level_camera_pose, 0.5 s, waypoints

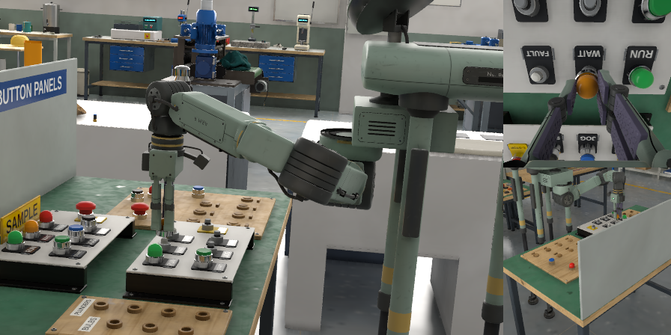R -151 431 1522, 0 100 1, -12 1 -99, 26. Base. Camera 532, 1 20 98, 100 -6 0
R462608630500600501488501401026 B500500500

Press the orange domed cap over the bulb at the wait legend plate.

R462611630500600500488500401000
